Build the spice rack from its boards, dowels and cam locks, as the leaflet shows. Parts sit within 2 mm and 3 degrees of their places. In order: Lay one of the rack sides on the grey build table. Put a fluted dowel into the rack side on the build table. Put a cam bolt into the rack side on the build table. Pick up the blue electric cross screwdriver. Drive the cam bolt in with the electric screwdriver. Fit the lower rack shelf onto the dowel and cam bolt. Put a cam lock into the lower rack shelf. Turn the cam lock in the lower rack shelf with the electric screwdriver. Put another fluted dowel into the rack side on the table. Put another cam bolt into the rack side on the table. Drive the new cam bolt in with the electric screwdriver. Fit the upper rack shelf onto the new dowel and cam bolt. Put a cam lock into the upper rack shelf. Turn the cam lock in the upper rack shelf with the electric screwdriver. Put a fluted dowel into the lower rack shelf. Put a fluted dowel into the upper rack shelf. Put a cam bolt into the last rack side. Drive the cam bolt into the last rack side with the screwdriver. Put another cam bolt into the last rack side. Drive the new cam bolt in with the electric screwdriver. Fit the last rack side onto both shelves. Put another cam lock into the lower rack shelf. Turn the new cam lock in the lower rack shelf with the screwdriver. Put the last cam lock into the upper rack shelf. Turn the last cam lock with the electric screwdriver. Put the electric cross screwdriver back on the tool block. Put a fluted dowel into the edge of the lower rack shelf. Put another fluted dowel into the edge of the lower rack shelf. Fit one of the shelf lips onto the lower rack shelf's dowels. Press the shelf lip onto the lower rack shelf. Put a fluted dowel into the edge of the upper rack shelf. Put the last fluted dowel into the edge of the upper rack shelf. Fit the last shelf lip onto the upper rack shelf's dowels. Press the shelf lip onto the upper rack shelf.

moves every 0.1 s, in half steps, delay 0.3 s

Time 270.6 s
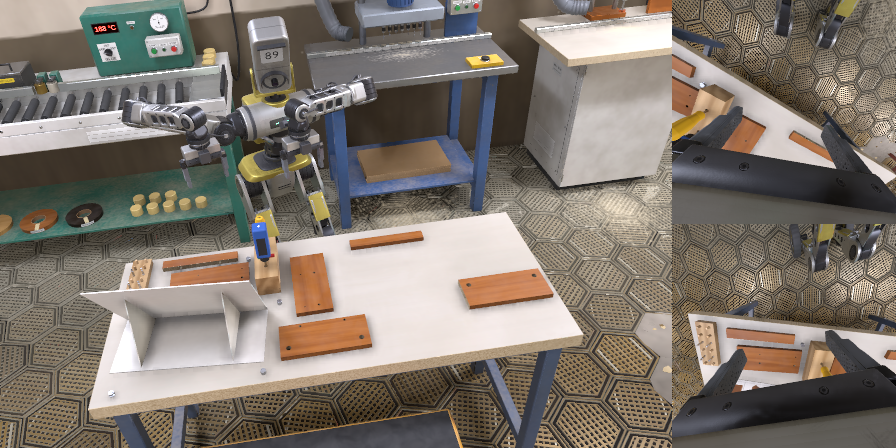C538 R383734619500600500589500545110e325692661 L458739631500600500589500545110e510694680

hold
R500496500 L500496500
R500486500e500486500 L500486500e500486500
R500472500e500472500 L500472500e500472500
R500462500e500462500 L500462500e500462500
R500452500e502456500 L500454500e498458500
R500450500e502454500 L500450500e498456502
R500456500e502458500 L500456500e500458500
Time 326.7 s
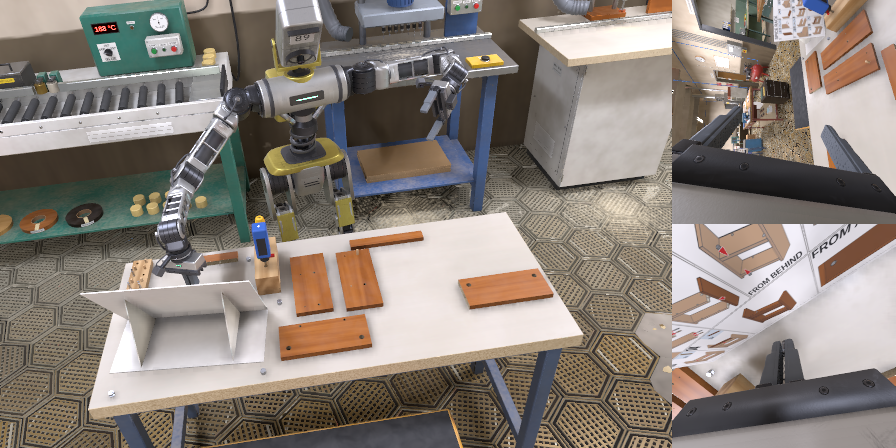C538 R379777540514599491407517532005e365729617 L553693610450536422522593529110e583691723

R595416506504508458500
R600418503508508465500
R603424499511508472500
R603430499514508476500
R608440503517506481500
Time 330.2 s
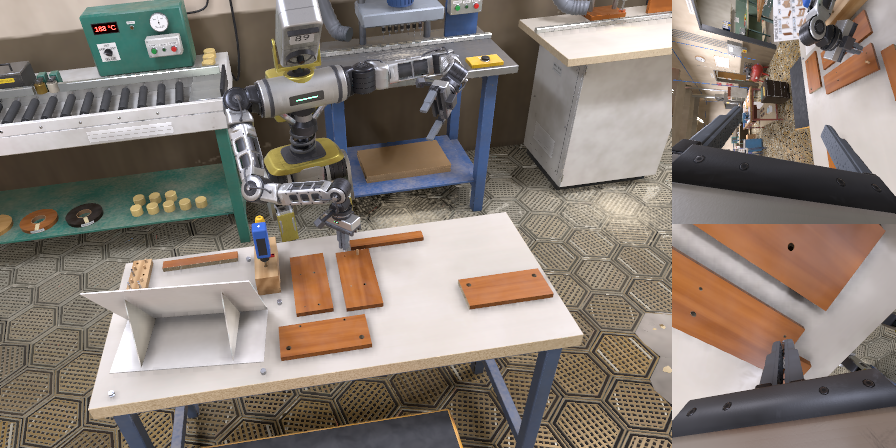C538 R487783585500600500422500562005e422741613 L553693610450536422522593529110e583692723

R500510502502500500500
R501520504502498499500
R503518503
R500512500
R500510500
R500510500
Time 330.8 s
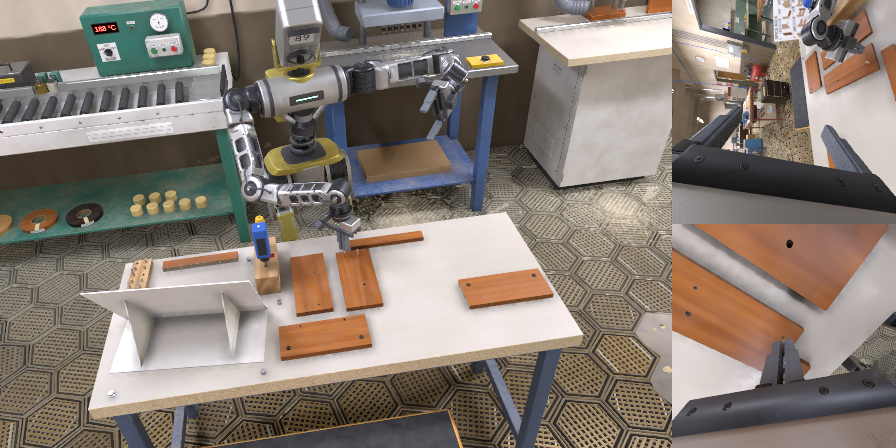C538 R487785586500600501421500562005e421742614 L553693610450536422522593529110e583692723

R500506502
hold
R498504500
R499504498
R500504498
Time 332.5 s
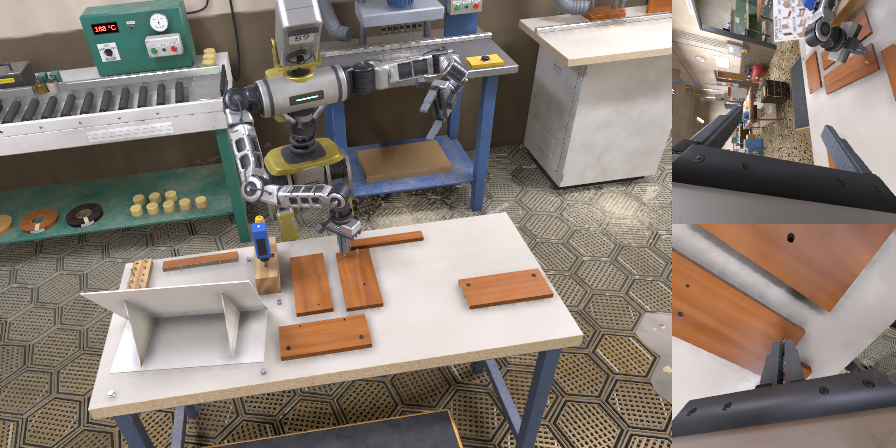C538 R487788586501600500421500562005e421743614 L553693610450536422522593529110e583692723

R499476498
R499472496498502501500
R499484498
hold
R500500500
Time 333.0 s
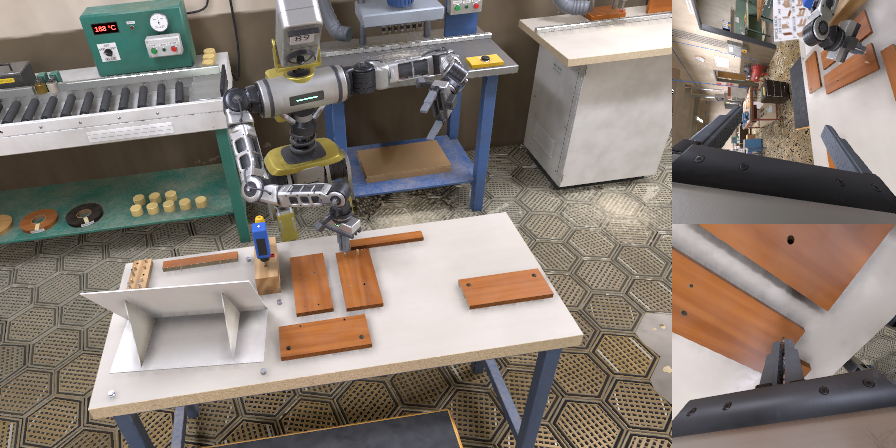C538 R487785586501600501421500561005e421742614 L553693610450536422522593529110e583692723

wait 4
R502510500502500500500
R501518502502498499500
R501518502
R500514500
R500512500
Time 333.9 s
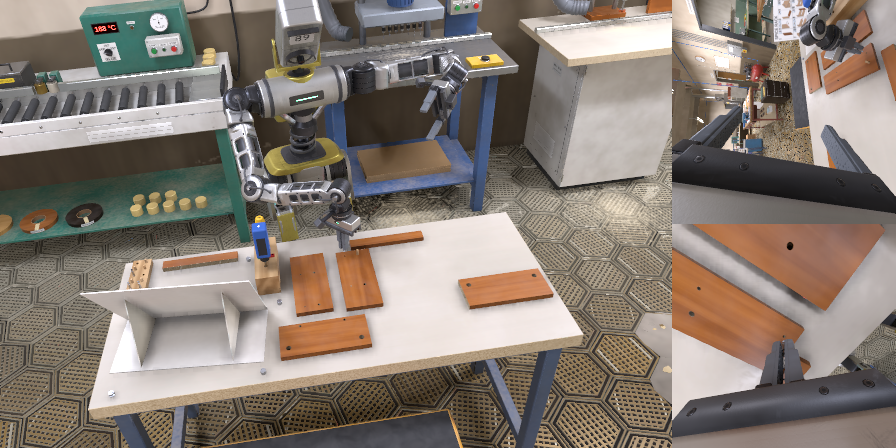C538 R487784586500600500422500562005e422741613 L553693610450536422522593529110e583692723

R500510502
R498506500
hold
R499502498
R501502496
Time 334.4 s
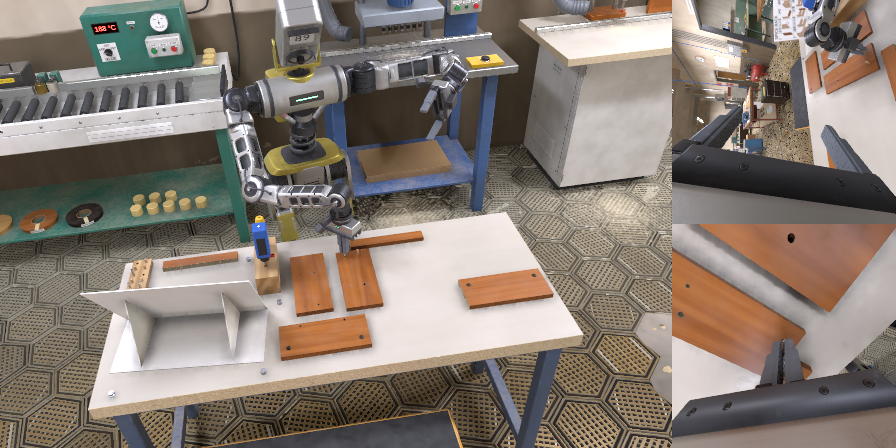C538 R487788586501600501421500562005e421743614 L553693610450536422522593529110e583692723

hold
R502502500
R503500503
R503500505
R499500504
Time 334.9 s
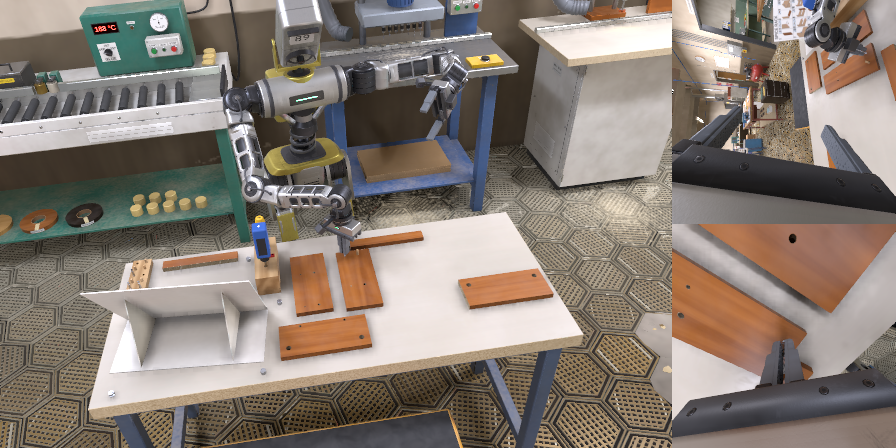C538 R487788586500600501421500562005e421742614 L553693610450536422522593529110e583692723

hold
R494502501
R494502499
R497500497
R499500496
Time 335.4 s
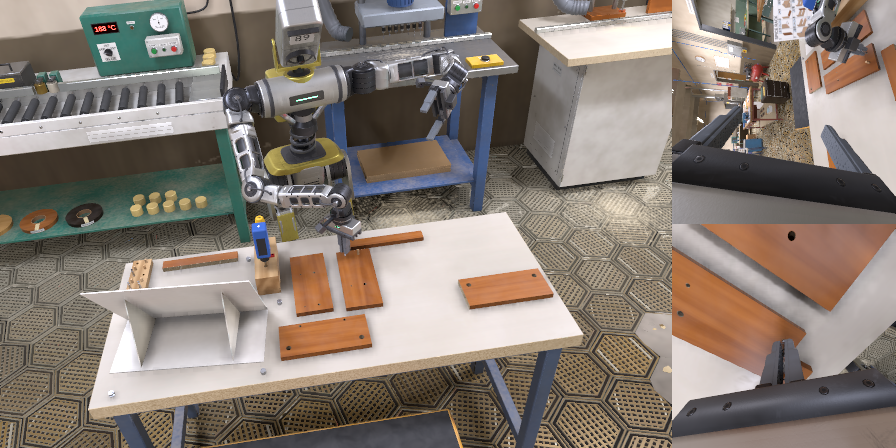C538 R487788586501600500421500562005e421743614 L553693610450536422522593529110e583692723

R501500494
R505500497
R506500499
R506500501
R503500505
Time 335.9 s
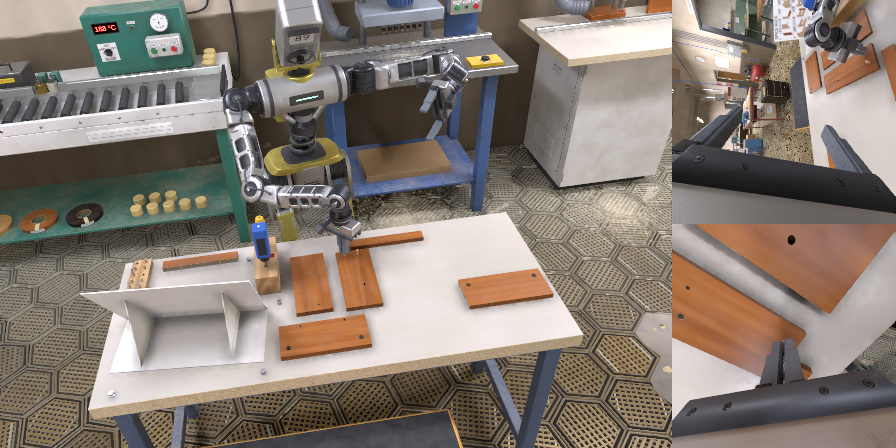C538 R487788586500600501421500562005e421742614 L553693610450536422522593529110e583692723

R501502506
R495502505
R493502503
R494502499
R495502497
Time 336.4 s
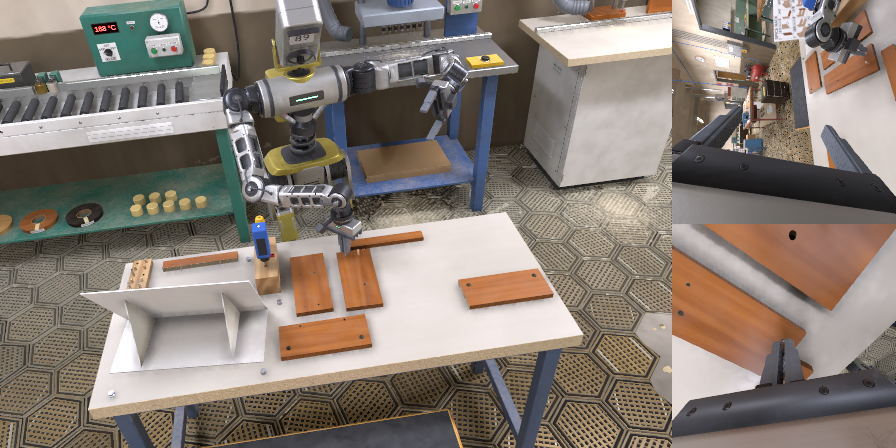C538 R488788586501600500421500562005e422742614 L553693610450536422522593529110e583692723

R497502495
R501500494
R505500495
R507500497
R506500501
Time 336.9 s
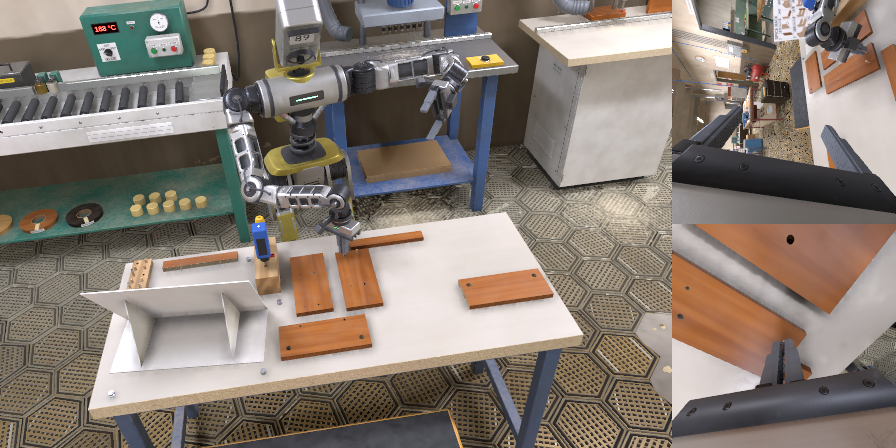C538 R487788586501600501421500562005e421743614 L553693610450536422522593529110e583692723

R505500505
R501500506
R497500503
hold
R496502499
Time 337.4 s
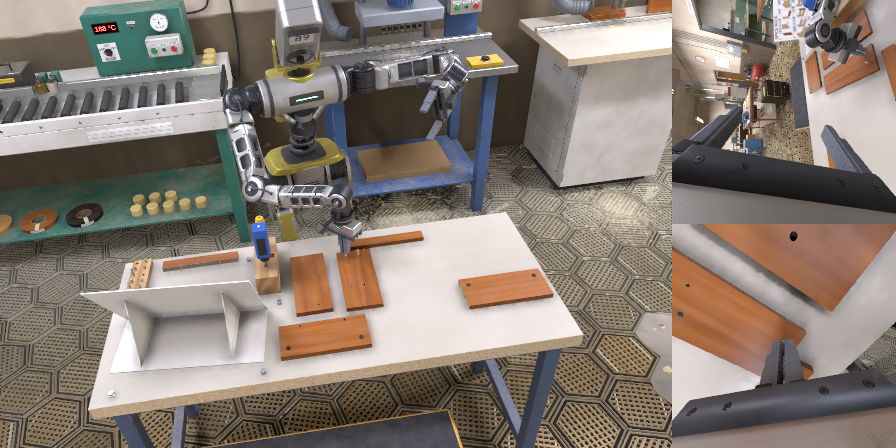C538 R488788586501600500421500562005e422742614 L553693610450536422522593529110e583692723

R498504500
R499508498
hold
hold
hold
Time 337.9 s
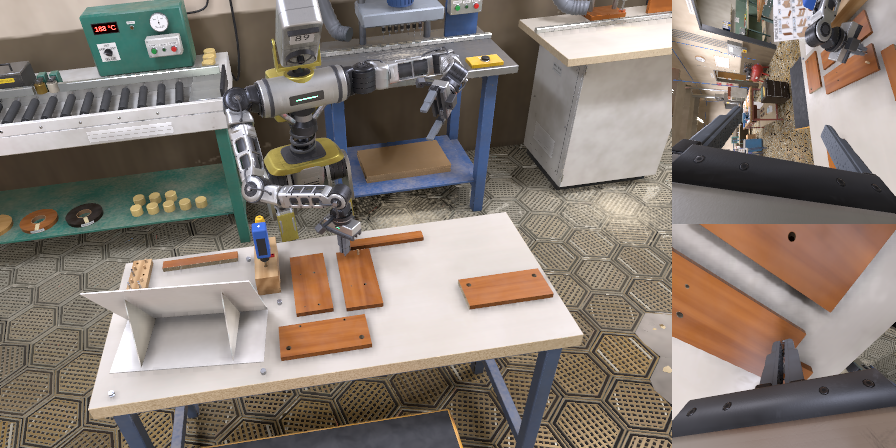C538 R487788586501600501421500562005e421743614 L553693610450536422522593529110e583692723

R498506500500524500500
R498508500500546500500
R498510500500552500500
R498512500502552500500
R498512500502552500500
R498514500500554502500
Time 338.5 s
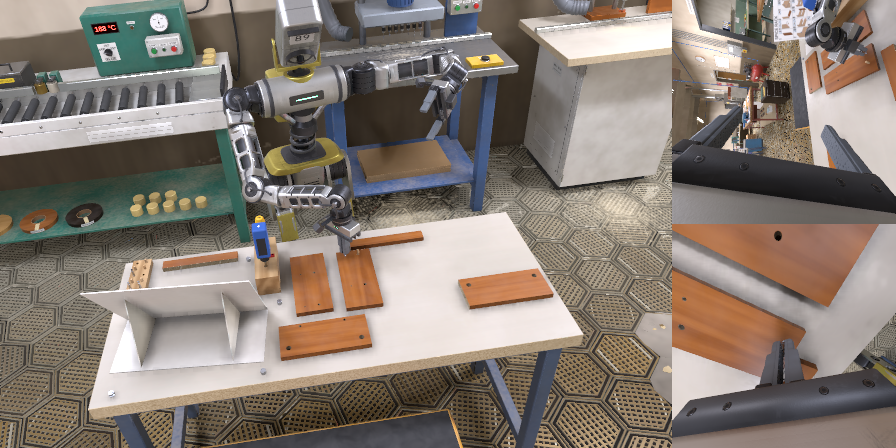C538 R487789586501600501433500574005e422744616 L553693610450536422522593529110e583692723

R498514501500554502500
R498514500500550500500
R498514500500532500500
hold
hold
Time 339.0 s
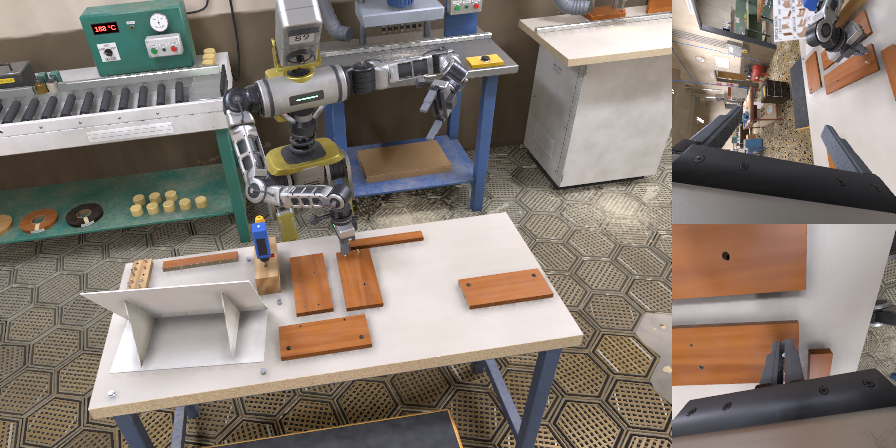C538 R487789586501600500471500596005e424746619 L553693610450536422522593529110e583692723

R500502498500500500500
hold
hold
hold
R500500498500500500515
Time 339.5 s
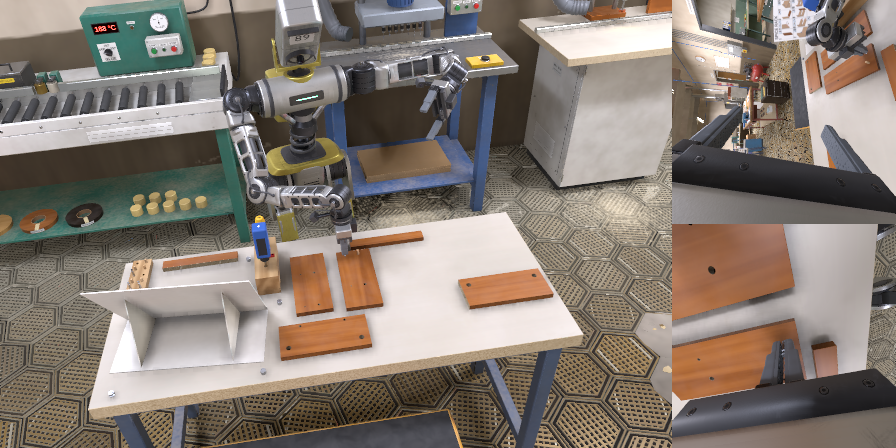C538 R487789586502600500489500599005e424747620 L553693610450536422522593529110e583692723

hold
hold
hold
hold
R500484502500502500500
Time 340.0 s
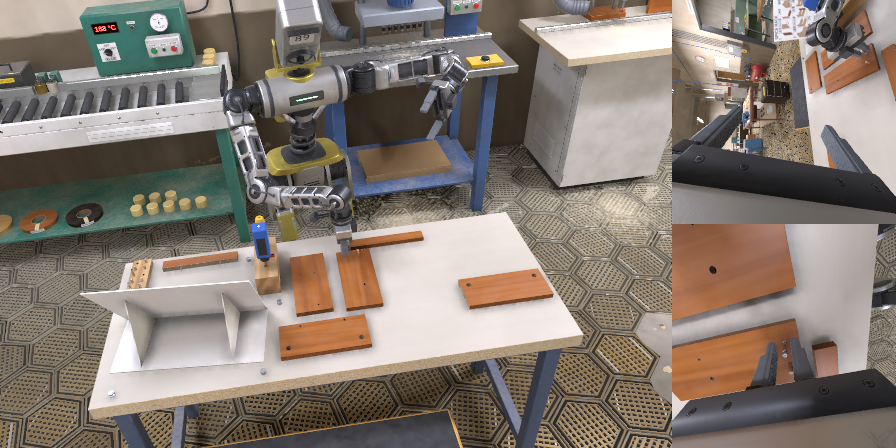C538 R487789586502600500489500599020e424747620 L553693610450536422522593529110e583692723

R498464501
R491438488496498499500
R483420467491496496500
R472422436482496490500
R458436408473496485500
R446442397469494485500
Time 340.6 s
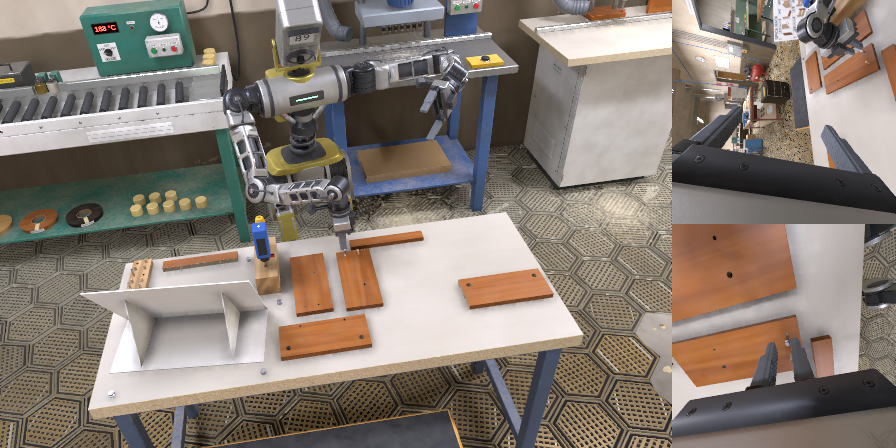C538 R486779584503600498488502599020e424745618 L553693610450536422522593529110e583692723

R439442400466494486500
R433438408466494486500
R429434416466494488500
R423428425467494490500
R419424434467496490500
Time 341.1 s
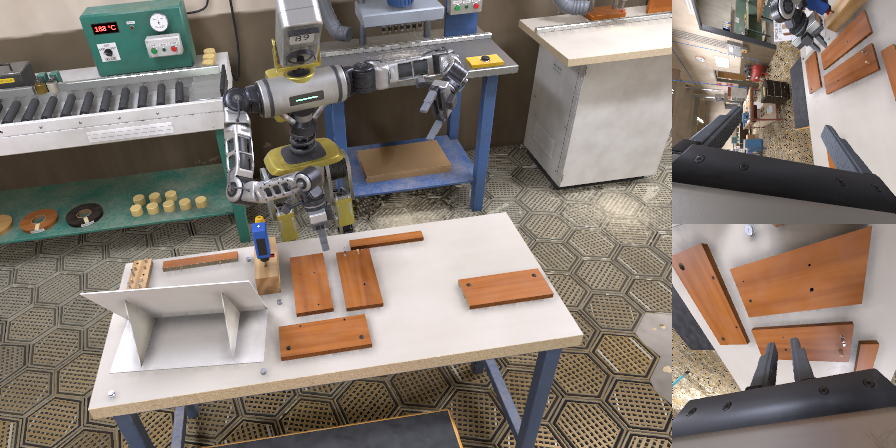C538 R474762561515595474486528595020e410740610 L553693610450536422522593529110e583692723

R414422445467498490500
R412420455469498493500
R410416463468498495500
R408414471470498495500
R406416480470500497500e433484523
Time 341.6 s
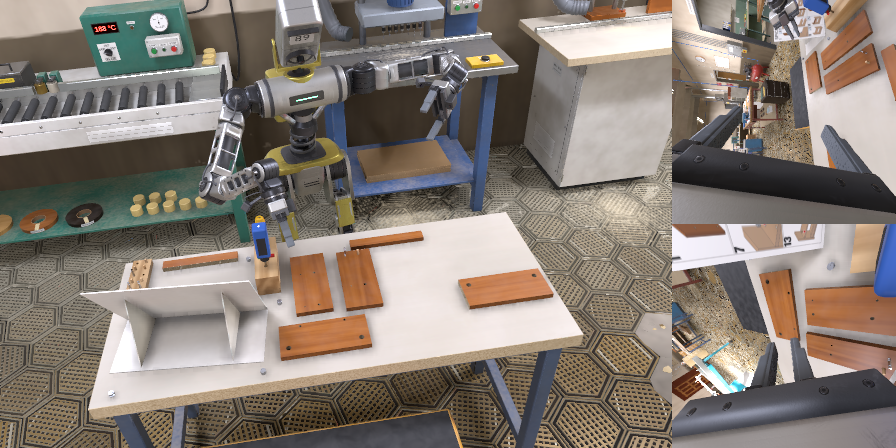C538 R450739540527579445487560579020e389735609 L553693610450536422522593529110e583692723

R404416488470500497500e434486530
R405416494470500497500
R403414500470502497500
R407420509474502498500
R415430513476500498500e448486546
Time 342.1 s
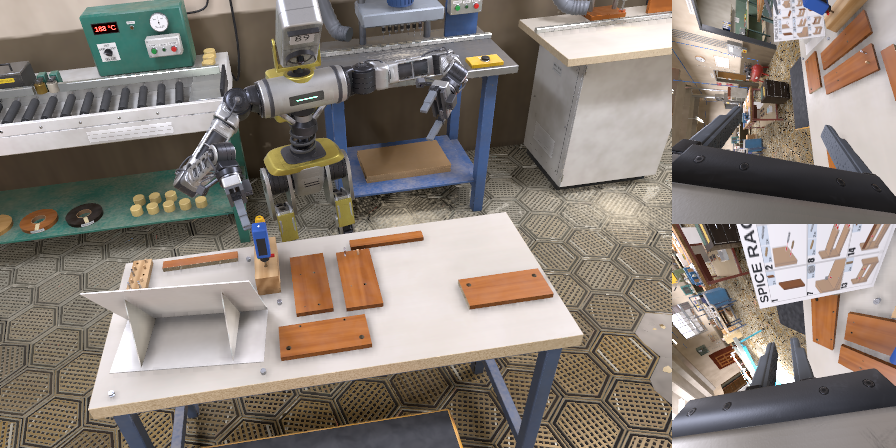C538 R423715534530558424488581558020e370730614 L553693610450536422522593529110e583692723

R429444512480500497500
R446458510484502498500
R470476507
hold
hold
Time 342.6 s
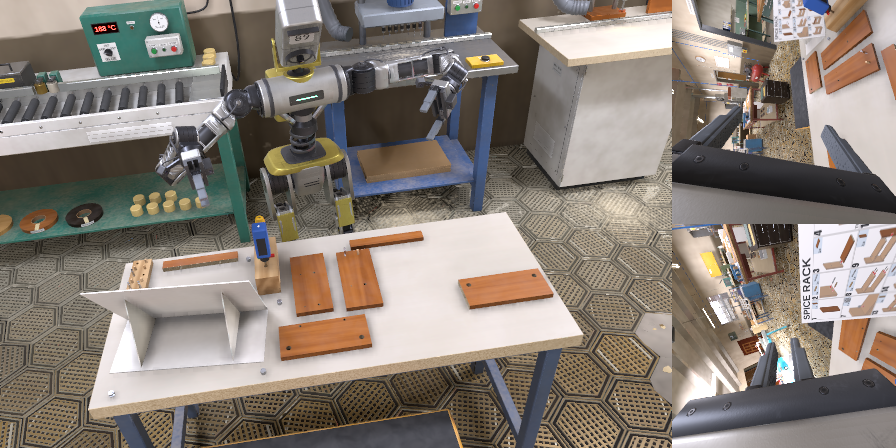C538 R402697537531540414490592539020e354725626 L553693610450536422522593529110e583691723

hold
R500500500498500500500
B500500498
B501500489
B503500474
R498502500 L498500498 B505500459
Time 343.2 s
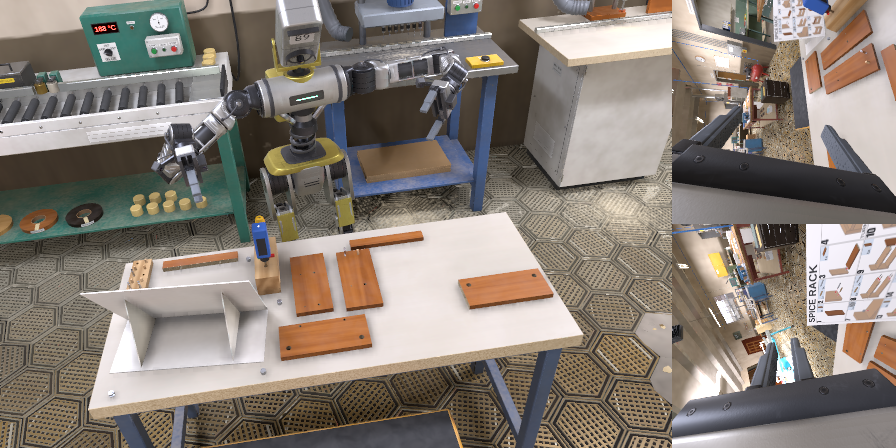C538 R398694538530536412491593535020e352725628 L553693610450536422522593529110e583691723

R496502499 L496500497 B506500447
B507499439
L498500500 B507499433
R498500500 B507500430
B507500431
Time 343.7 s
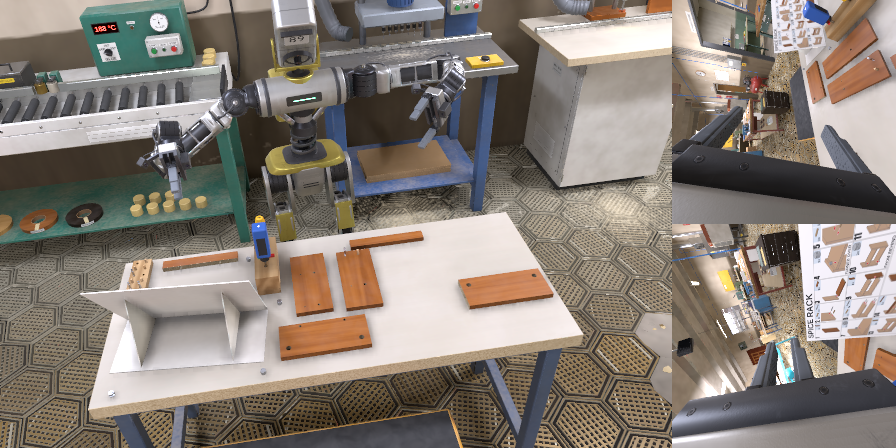C538 R380694544519536409495593536020e345725639 L542693597441536428526593526110e586691706

B507500436
B506499443
B505499454
R500500500 B504500467
B502500482
